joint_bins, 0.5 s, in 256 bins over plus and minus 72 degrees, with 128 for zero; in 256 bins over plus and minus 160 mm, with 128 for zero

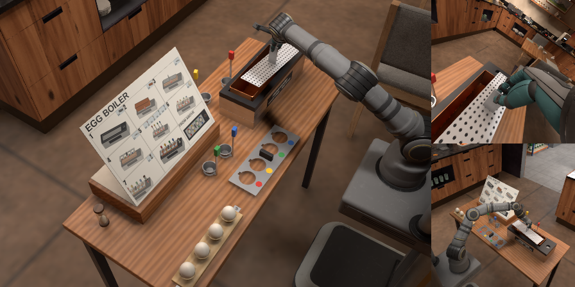R joints -24 49 -59 68 9 55 79, 609 -182 239, 28 -1 -96, -1 -100 1, 0, tips 13 32 105, 18 44 105, 3 43 106. Torso joints 548. Base. Camera 108 962 1180, 35 -54 -77, -84 -54 -1

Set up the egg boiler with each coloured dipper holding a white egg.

134 136 131 115 130 132 131 0 128 128 128 128 128 128 128 128 128 128 128 128 128
